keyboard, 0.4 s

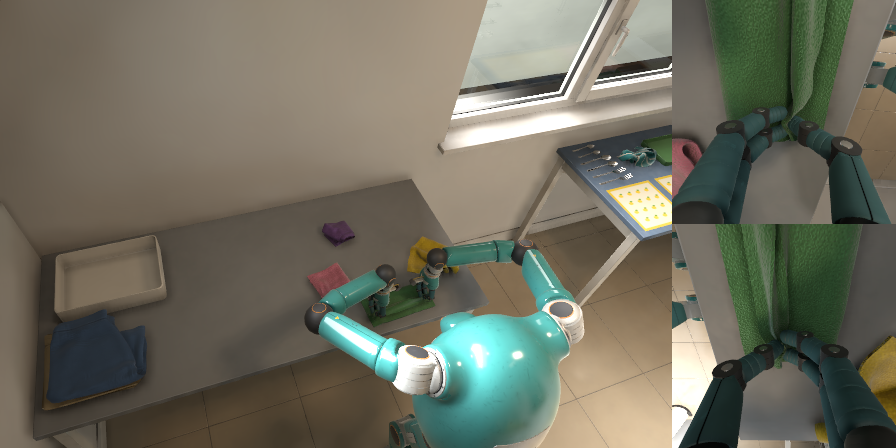R 445 1542 981, 1 100 0, -38 0 92, 0, tips 0 -8 145, 12 4 147, -12 5 146. L 254 1542 903, -1 100 0, 37 0 -93, 0, tips 0 12 145, 12 -5 145, -12 -2 146. Base. Camera 1567, 5 76 65, 100 -7 0

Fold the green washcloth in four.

R> d1 s4 z45 thumb 0 -52 17 index 0 50 13 middle 0 48 12 L> d1 s4 z44 thumb 0 46 16 index 0 -46 11 middle 0 -48 12
